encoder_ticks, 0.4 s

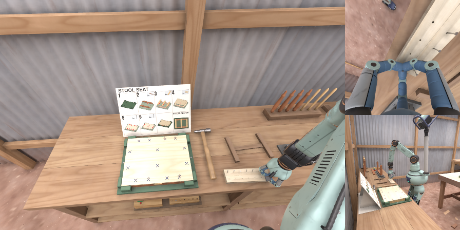R joints 45 44 121 16 12 -58, 275 -291 805, 0 0 -100, 100 -4 0, 0, tips 0 -5 131, 5 3 132, -7 4 132. Torso joints 313. Base. Head -5 48. Camera 48 203 1564, 67 -6 -74, -9 -100 0
2558,2549,3424,2232,2188,1385,0,0,-5,131,5,3,132,-7,4,132,313,0,0,2048,1992,2595

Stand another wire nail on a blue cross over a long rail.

2558,2538,3427,2223,2195,1394,17,0,10,117,-17,-10,107,16,-9,107,313,0,0,2048,1992,2595
